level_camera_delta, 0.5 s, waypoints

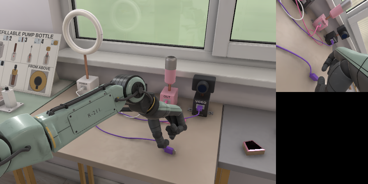R 99 476 602, 31 93 -21, 58 -1 82, 8, tips 22 36 129, 24 76 131, 8 52 89, -13 49 80. Base. Camera 514, 0 44 90, 100 1 0

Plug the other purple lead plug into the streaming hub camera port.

R500509495499499500501t500501500i500499500m500500500r500500500 B500500500
